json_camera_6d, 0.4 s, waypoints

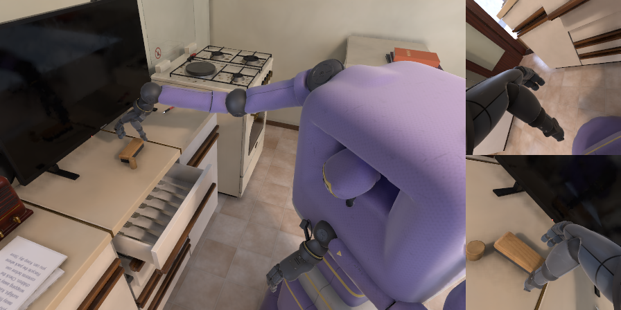R -368 -70 1033, -1 78 62, -97 -15 17, 76, tips 17 -6 106, 26 86 107, 7 86 107. L 157 358 820, 4 76 64, 90 -31 31, 83, tips 17 11 104, 26 -92 107, 7 -92 107. Camera 1511, 2 -79 -62
{"right": {"position": [-0.368, -0.070, 1.033], "rotation": [-0.227, 0.601, -0.766, -0.974, -0.152, 0.170], "gripper": 0.076, "thumb": [0.017, -0.006, 0.106], "index": [0.026, 0.086, 0.107], "middle": [0.007, 0.086, 0.107]}, "left": {"position": [0.157, 0.358, 0.820], "rotation": [-0.434, -0.566, 0.701, 0.900, -0.308, 0.308], "gripper": 0.083, "thumb": [0.017, 0.011, 0.104], "index": [0.026, -0.092, 0.107], "middle": [0.007, -0.092, 0.107]}}

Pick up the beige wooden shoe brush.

{"right": {"position": [-0.369, -0.044, 1.054], "rotation": [-0.229, 0.600, -0.766, -0.973, -0.153, 0.171], "gripper": 0.065, "thumb": [0.017, 0.000, 0.106], "index": [0.026, 0.080, 0.107], "middle": [0.007, 0.080, 0.107]}, "left": {"position": [0.157, 0.359, 0.820], "rotation": [-0.433, -0.567, 0.700, 0.901, -0.297, 0.317], "gripper": 0.083, "thumb": [0.017, 0.011, 0.104], "index": [0.026, -0.092, 0.107], "middle": [0.007, -0.092, 0.107]}}
